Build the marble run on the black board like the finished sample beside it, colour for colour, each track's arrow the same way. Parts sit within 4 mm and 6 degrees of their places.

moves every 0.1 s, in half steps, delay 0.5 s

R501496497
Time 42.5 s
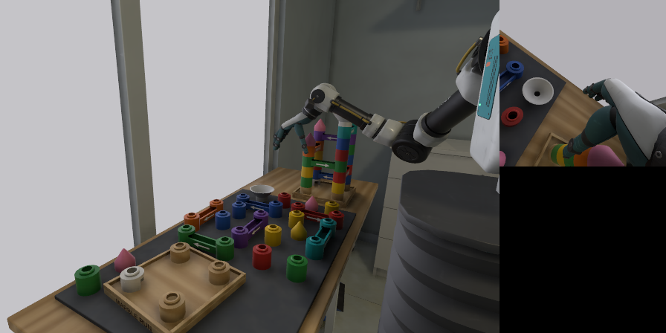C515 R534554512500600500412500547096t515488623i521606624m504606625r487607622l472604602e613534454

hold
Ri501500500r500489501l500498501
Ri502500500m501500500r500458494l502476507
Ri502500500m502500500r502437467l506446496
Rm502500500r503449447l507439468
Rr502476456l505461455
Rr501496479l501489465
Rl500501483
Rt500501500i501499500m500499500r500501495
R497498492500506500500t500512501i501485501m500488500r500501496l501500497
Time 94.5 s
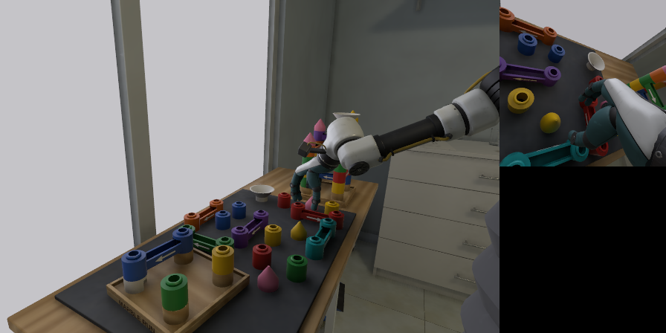C515 R538575441500600500454500589057t515511624i524583625m507583625r490540566l478539560e617497384

R547502546
R525500524502502499500
R511498509
hold
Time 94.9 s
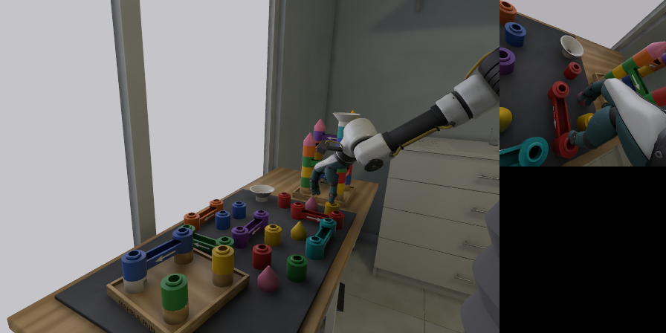C515 R555577459500600499460500592057t515511624i524583625m507583625r490540566l478539560e618488389

hold
hold
hold
hold
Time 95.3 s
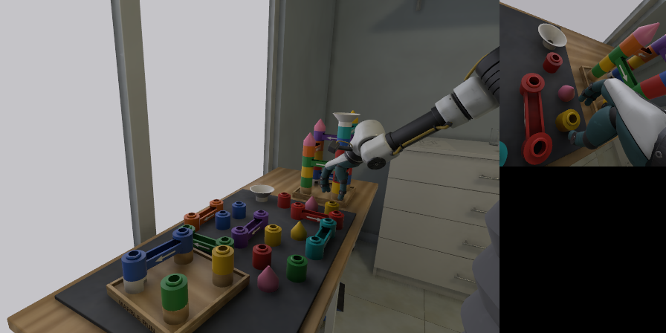C515 R564579468499600500463499593057t515511624i524583625m507583625r490540566l478539560e617489389

R498494494
hold
R498492494
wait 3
R499514498
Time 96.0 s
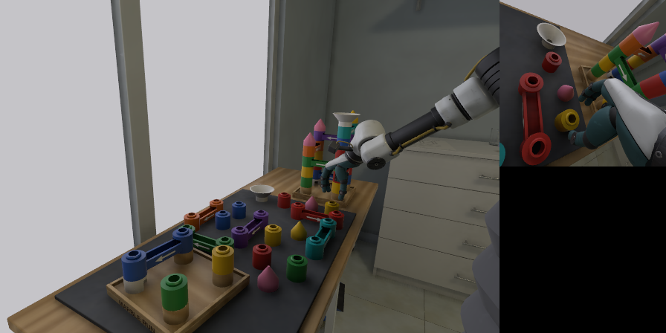C515 R564579468500600501463499593057t515511624i524583625m507583625r490540566l478539560e617489389

R500532500
R501544497
R498540497
R497532495
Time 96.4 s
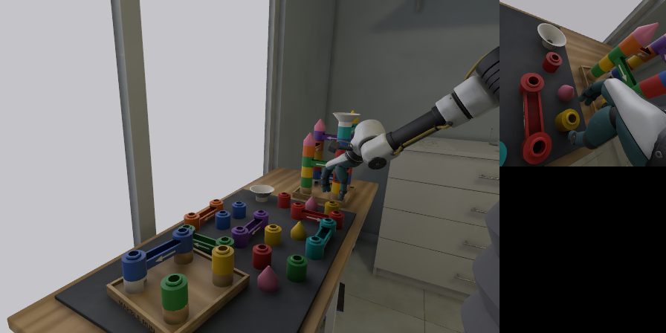C515 R564578468500600501463499593057t515511624i524583625m507583625r490540566l478539560e617489389

R497524495
R499514496
R499506496
R499500496
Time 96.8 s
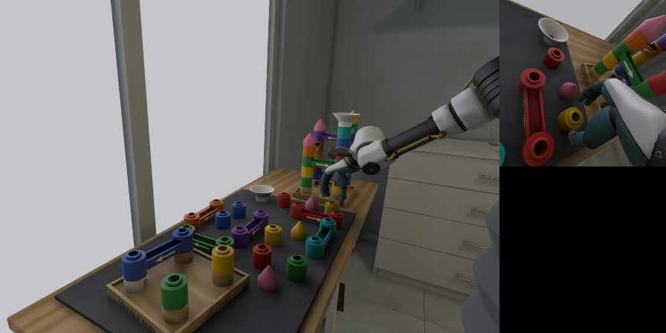C515 R564584468500600500463499593057t515511624i524583625m507583625r490540566l478539560e614496386

hold
hold
hold
Rt500512500i500488500m500488500
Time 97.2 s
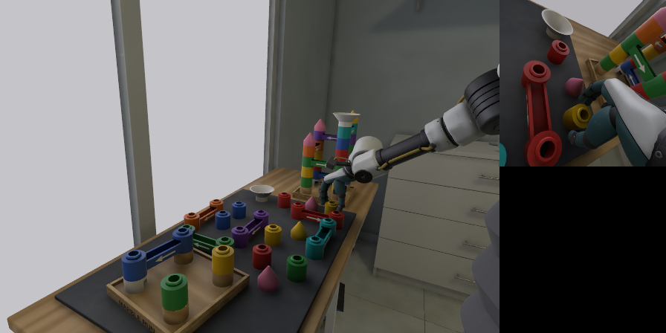C515 R564590468500600500463499593057t515511624i524583625m507583625r490540566l478539560e609503383

hold
Rt500501500i500499500m500499500
Rt500509499i499497499m500497499r500501499l501500499
Rt501519496i499491498m499492497r500500497l501500497
Rt502530492i498484497m499485496
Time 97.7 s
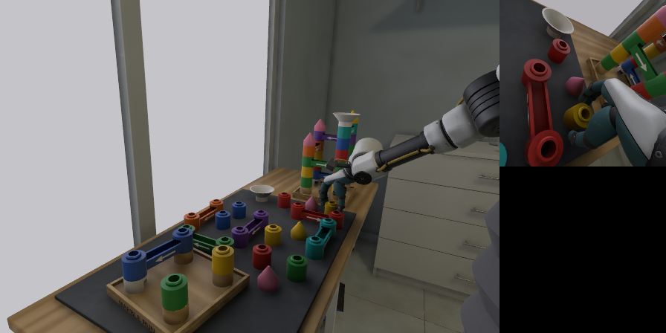C515 R564591468500600501463499593056t515511624i524582625m507583625r490540566l478539560e608503383

Rt502528491i499486497m499486495r500500497l501500497
Rt502526492m500486496r500500497l501501497
R501486497t502523493m500487496r500500497
R501468497t502520495i498489498m500488497r500500497l500500498
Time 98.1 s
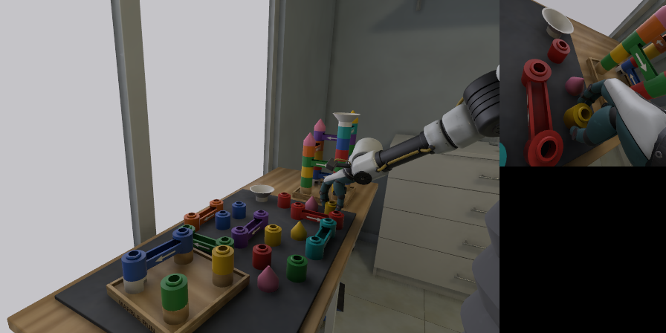C515 R564591468500600501463499593038t515521624i524574625m507574625r490540566l479539559e608503383

R494448492500498500500t501517496i498491499m500490498r500500497l500500498
R482434481500494500500t501515497i498493499m500491498l500500498
R465432461500488500500t501513497i499494499m501493498r500501498l500501498
R444438437500482500500t501511498i499495499m501494498r500501498
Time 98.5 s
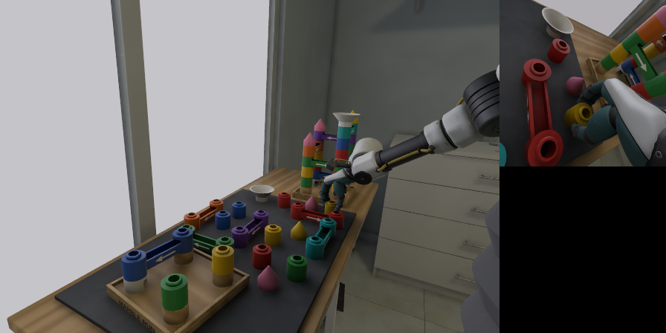C515 R564591468500600501463499593033t515524624i524571625m506573625r490540562l479539555e609503383

R429448418499478498500t501509498i499496499m500495499l500501499
R422458410497476499500t500508498r500501499l500501499
R419464410498476501500t500507499i499497499m500496499
R418470408498474501500t500509498i500496499m501495498r499501499l500501499
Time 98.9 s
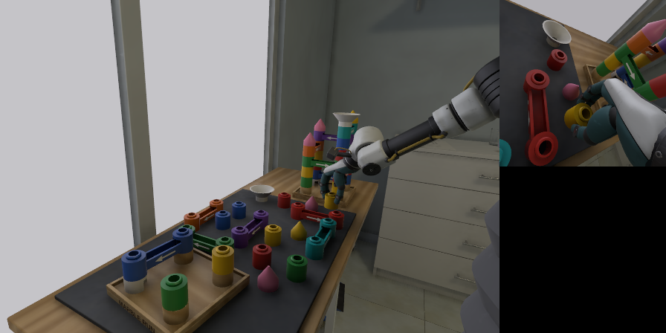C515 R562581466500600501461499592034t515523624i524571625m506573625r490540559l479540553e615495387

R420474409500474500500t501511498i500495499m501494498r499501499
R420476409500474500500t501513497m500494498r499502499
R420476409500476500500t501514497i499494499m500493498
R419478407498474501500
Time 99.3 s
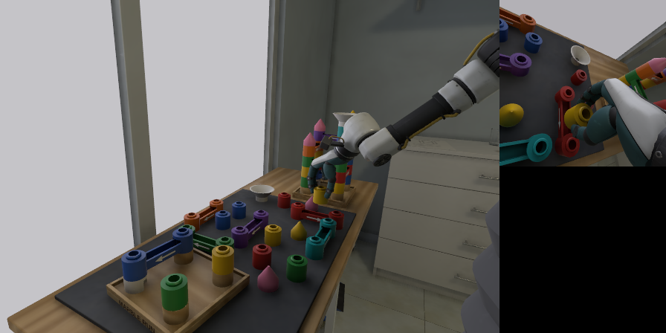C515 R548572451500600501447500585035t515522624i523572625m506573625r490541557l478541551e619480393

R419480407497474499500
R420482409500476500500
R418482408500476500500
R419484407500476500500
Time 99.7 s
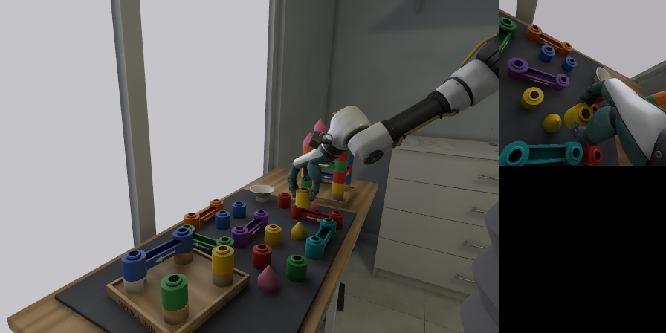C515 R532568433500600501433499574035t515523624i524571625m506573625r490542556l478542551e618482392

R419484407500474500500
R421484406500476500500
R421484406500476500500
R421484406500476500500
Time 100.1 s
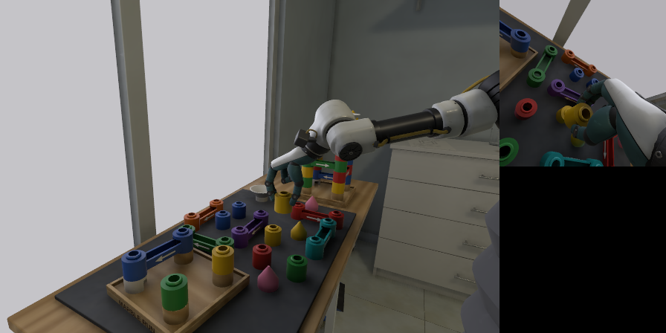C515 R517564415500600500422500562034t515523624i524571625m506573625r490543556l478542551e615500383

R421484406500476500500
R424484407500476500500
R424484407500478500500
R423484405500478500500
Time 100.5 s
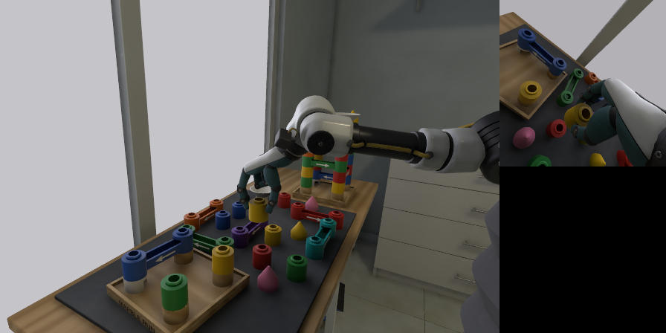C515 R501561397500600500413500548034t515523624i524571625m506573625r490543556l478542551e602520366

R427482407500478500500
R432484411500478500500
R444486427500482500500
R459488445500488500500
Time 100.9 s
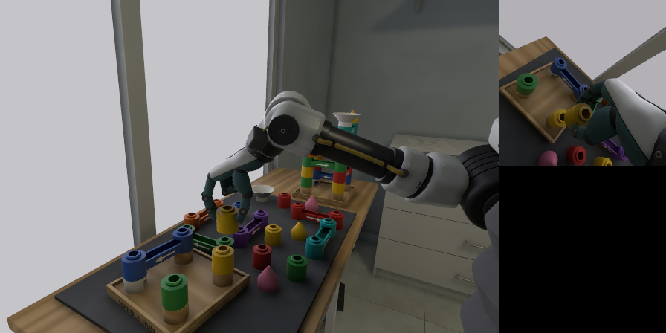C515 R485559378500600500406500533034t515523624i524571625m506573625r490543556l478542551e583531347

R477492469500494500500
R491496487
hold
Rt502512497
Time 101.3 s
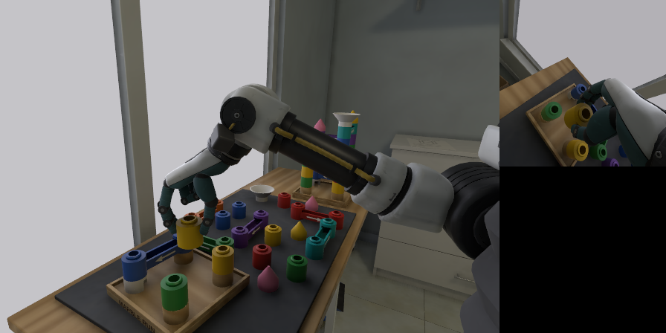C515 R471556360500600500402500519034t515523624i524571625m506573625r490543556l478542551e566531329

hold
R501496497
Rt501513497i498494499
Rt500514497i498493499
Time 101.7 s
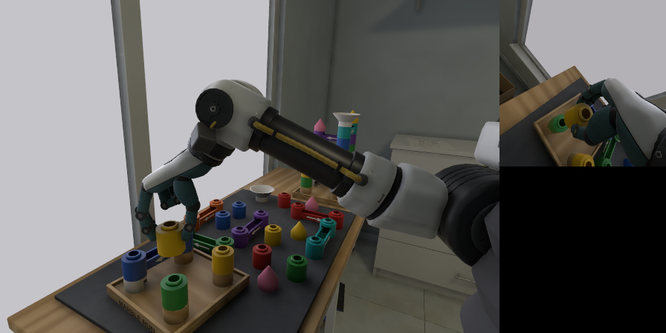C515 R467555355500600500401500515034t515523624i524571625m507573625r490543556l478542551e559530322

R502496499t500515497
Rm500492498
hold
R502498499
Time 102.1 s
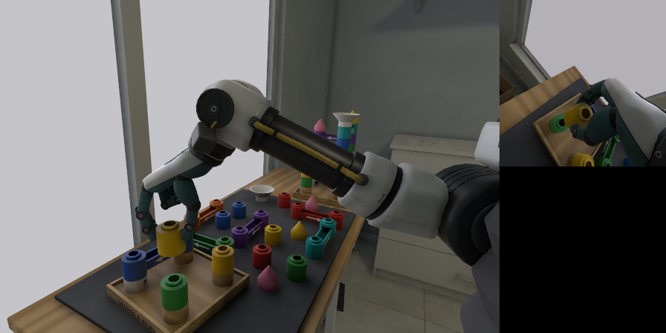C515 R467555355500600500401500515034t516523624i524571625m506573625r490543556l478542551e559530322

Rt501513497i499494498m500493498
R501502497
R502524496498500501500t501512498i499495499
R502550496t501513497i499494499
R504556495497500502500t501514497i499493499
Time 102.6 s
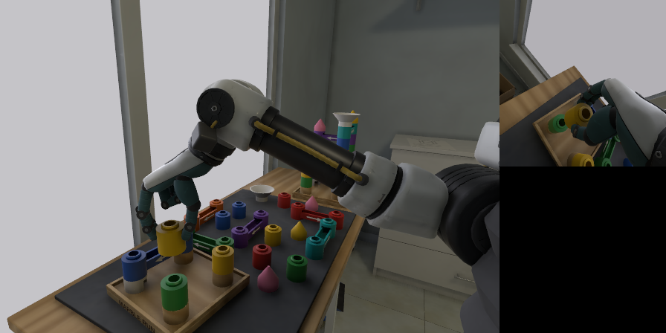C515 R467555355500600500401500515034t515523624i523571625m506573625r490543556l478542551e559530322

R502544496
R501528497
R501522497i499494499
R501514497
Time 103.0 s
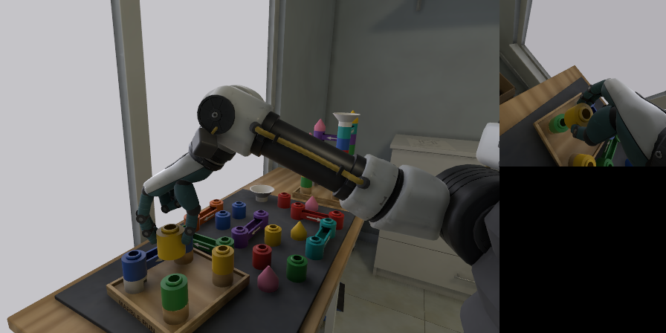C515 R467558355500600499401500515035t515522624i523572625m506573625r490543556l478542551e560530322

R501510497
R502508499t500513497
R502506499
R502502499
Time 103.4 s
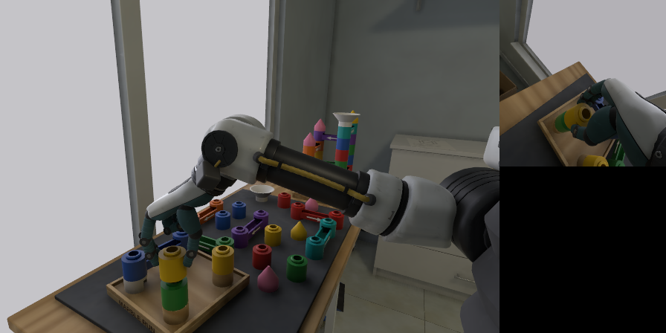C515 R467567355499600498401499515034t515523624i524571625m506573625r490543556l478542551e563531323

R501500497
hold
hold
Rt500506499i500497499m500497499
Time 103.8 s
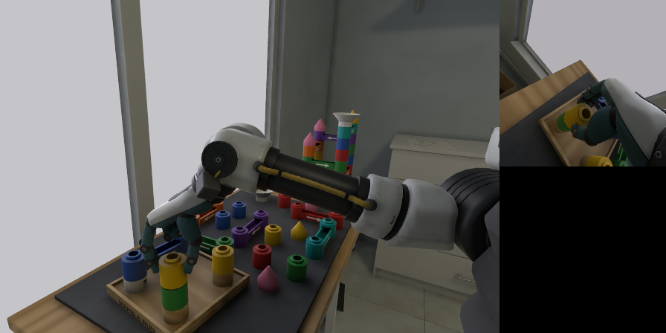C515 R467570355499600498401499515034t515523624i524571625m506573625r490543556l478542551e564531323

Rt501500500i500501500m500500501
Rt500498500i500502500m500502500
Rt500496500i500504500m500504500
Rt500490500i500510500m500510499r500499502l500499501
Rt500490500m500509500r501497503l501497503
Rt500494500m500505500r500498506l500499504
Rr500499504l500499503
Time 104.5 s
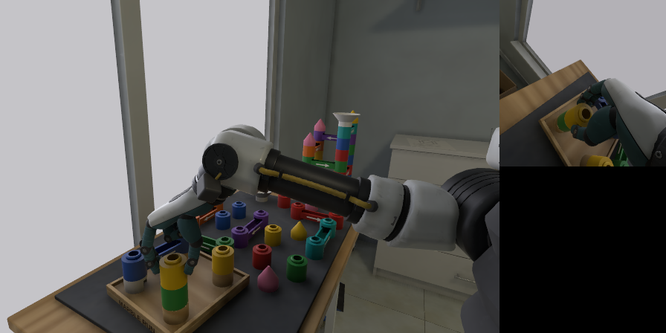C515 R467570355499600498401499515036t515522624i524572625m506573625r490543556l478542551e564531323

Rl501500506
Rr500500502
Rr500500502
Rr500500502
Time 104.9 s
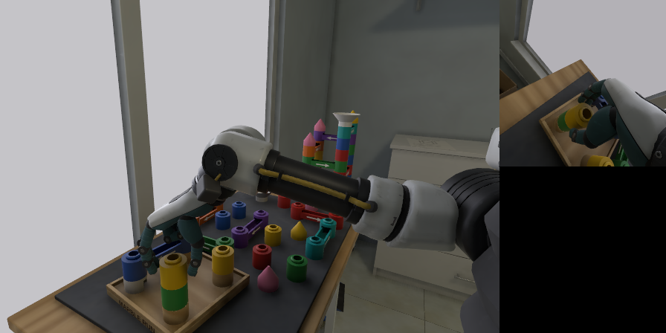C515 R467571355499600498401499515053t515513624i524581625m506582625r490542558l478540552e564531323

Rr500500502
Rr500500502
R501486497r500500502
R502468499
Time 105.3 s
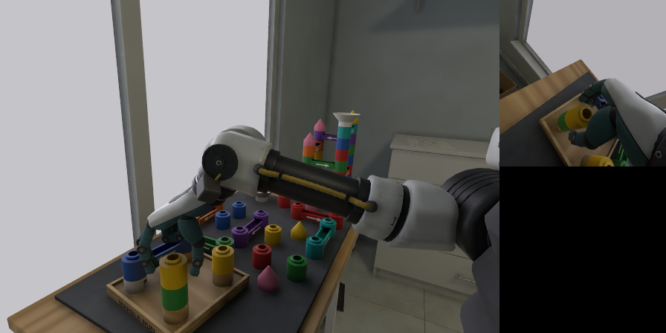C515 R467571355499600498401499515056t515511624i524582625m506583625r490540562l479539558e564531323

R504452502500502500500
R510446512500508500500
R526454533500518500500
R549472559502534499500
R565490580502544499500
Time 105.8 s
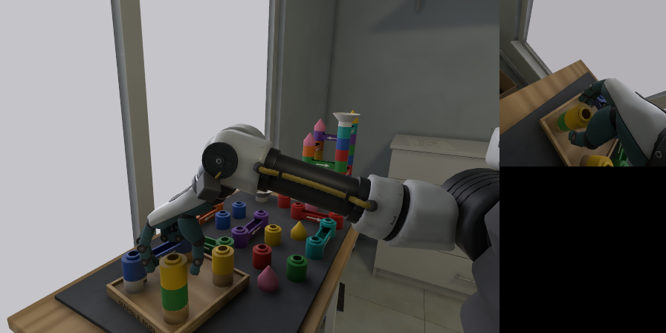C515 R467569355499600498401499515056t515511624i524582625m506583625r490540566l479540559e564531323

R573498588502548499500
R572504591500550500500
R573508588500550500500
R571512585502550499500
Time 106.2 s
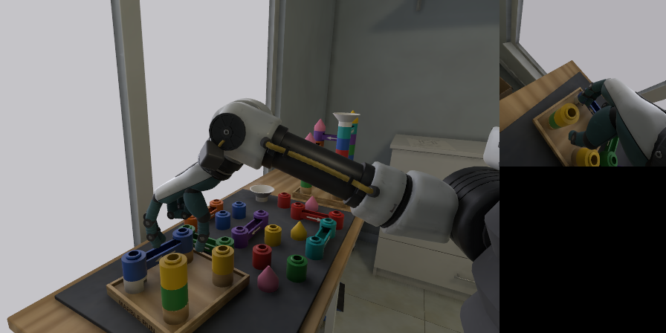C515 R470560359498600498403499523056t515511624i524582625m506583625r490540566l479540559e564531324

R571514585502548499500
R570514588502550499500
R572516587501550497500
R572516587501550497500
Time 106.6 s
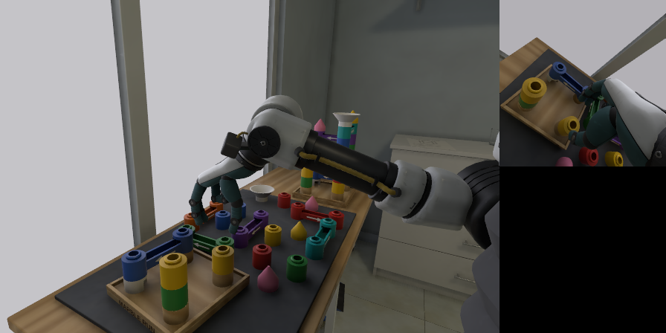C515 R484561377498600499416499554056t515511624i524582625m506583625r490540566l479540559e576533335

R572516587500550500500
R572518587500548500500
R571518585502548499500
R572518587502548499500
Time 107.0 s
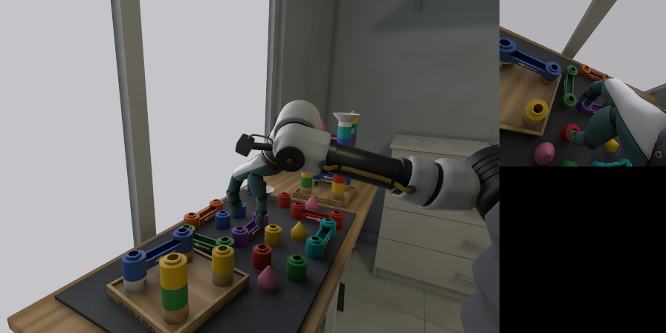C515 R498564395498600500438499579056t515511624i524582625m506583625r490540566l479540559e588530347

R571518585502550499500
R571518585499550498500
R571518585499550498500
R573518586502548499500
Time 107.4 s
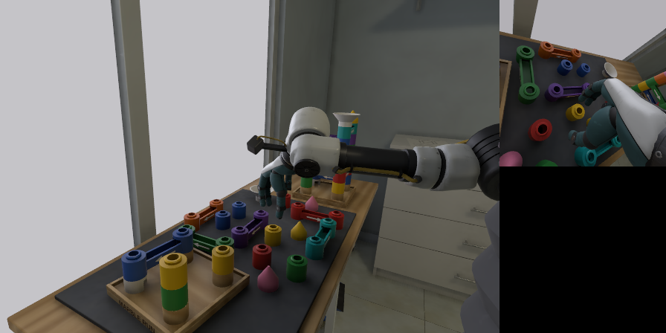C515 R513568413499600500468500595056t515511624i524582625m506583625r490540566l479540559e597525360

R573518586502548499500
R572516584502548499500
R566514578499544498500
R555512565499538498500
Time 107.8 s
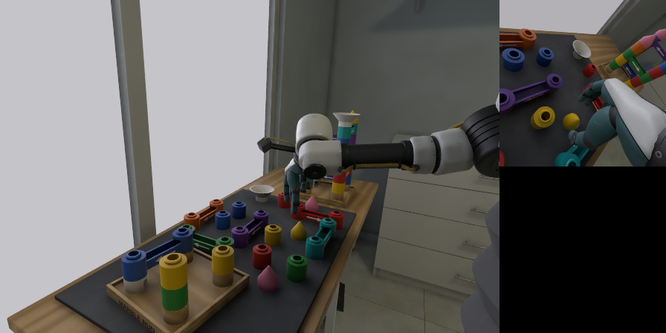C515 R527572430499600500502500600056t515511624i524582625m506583625r490540566l479540559e601518369

R540508546502528499500
R522504526502516499500
hold
hold
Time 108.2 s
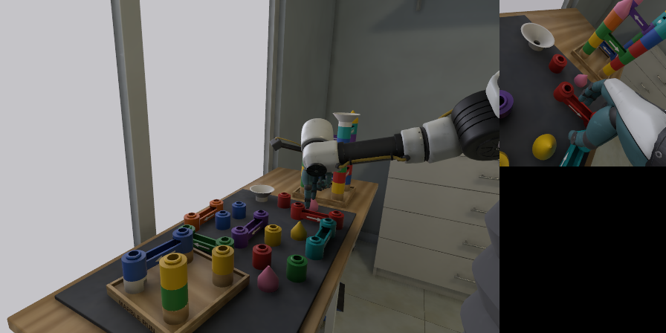C515 R542576447499600500534500594056t515511624i524582625m506583625r490540566l479540559e600512376

R501496497
hold
R501500497t500505500i500495500m500495500
R501524497
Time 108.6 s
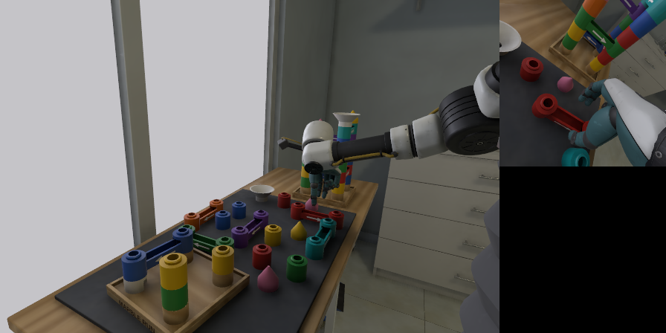C515 R549579456500600500549500587056t515511624i524582625m506583625r490540566l479540559e595511379

R499548498i500495500m500495500
R499556498t500506500
R499548498t500499500i500500501m500499500
R501534497t500506500i500497500m500497500r500500499l500500499
R499522496t500499500i500499500m500499500r500500501l500499500
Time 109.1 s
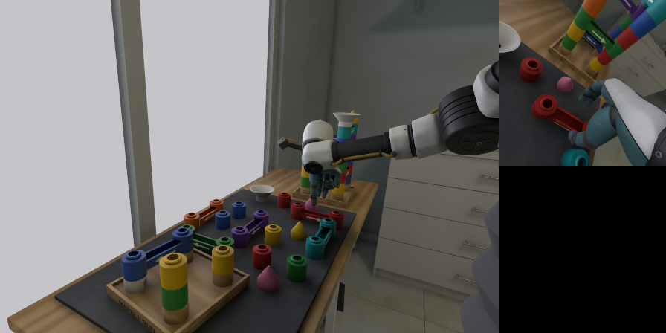C515 R549579456500600500549500587055t515512624i524582625m506582625r490540566l479540559e595511379

R499512498i500500499m500501500
R501508497i500501500m500501500r500500501
Ri500501500m500501500
hold
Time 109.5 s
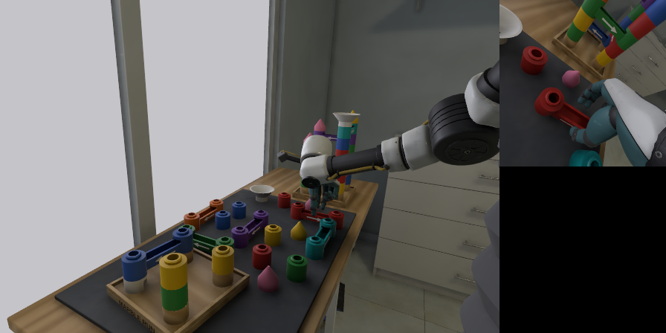C515 R549589457500600499549500587044t515518624i524577625m506577625r490540566l479540559e587515375

hold
Rt500512500i500488500m500488500
Rt500505500i500498500m500498500r500500499
Rt501514497i499493499m500494498r500500497l500501498
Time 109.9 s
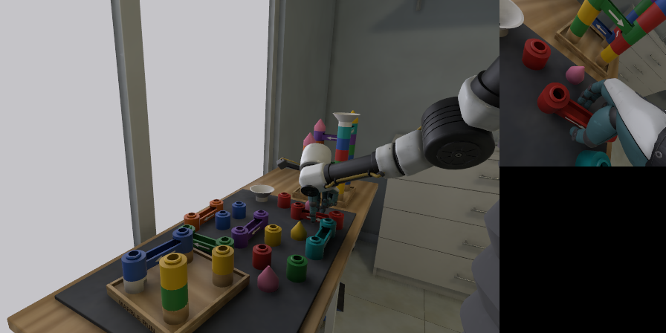C515 R549593456500600500549500587044t515517624i524576625m506577625r490540567l479539559e584516374

Rt500503500i500495500m500495500r500500499l500501500
Rt500497500i500496500m500496500r500500501l500500501
Rt500503500i500499500m500499500r500500501l500500501
Rt502518495i499495498m500496498r500500498l500500498
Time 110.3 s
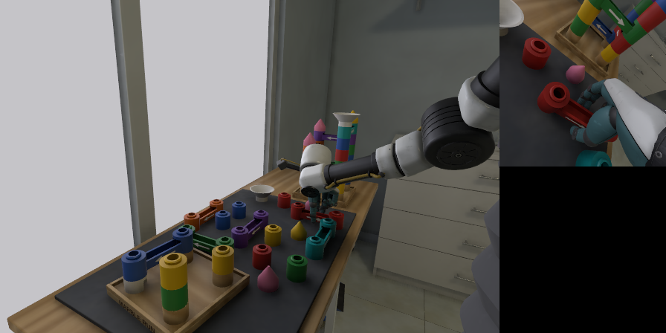C515 R549593456500600500549500587034t515522624i524571626m506571625r490540566l479539559e584516374

Rt503529490i498490497m499491496r500500497l501500497
R499486498t503528490i498487496m499489495r500500497l501501497
R502470499t502527490i498484496m499486495r500500497l501501497
R498444497500496500500r500500497
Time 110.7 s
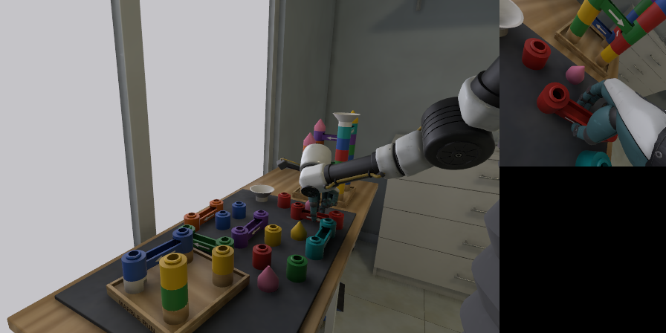C515 R549593457500600500549500587029t515524624i524568626m506568625r490540566l479539559e584516374

R492420488500490500500r500500497l500500498
R477408477500476500500t503526491i499486496m500487496r500500497l500500498
R464412459500460500500t502524491i499487496m500488496l500500498
R450428447500448500500t502523492m500489496r500501497l500501498
